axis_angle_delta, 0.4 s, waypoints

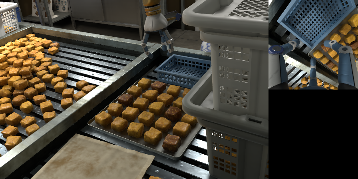R 469 -124 120, 5 18 -98, 96 27 10, 74, tips 0 -51 147, 36 21 147, -36 21 147. Base. Camera 1372 419 590, -68 -52 -51, -56 82 -10

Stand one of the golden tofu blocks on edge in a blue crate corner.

position: 3.3 -1.0 -2.1; rotation: 0.13 -0.08 -0.99 27.3; gripper: 3.8; thumb: 0.0 2.1 -0.3; index: -2.2 -1.3 -0.7; middle: 2.2 -1.3 -0.7
base: 0.0 0.0 0.0
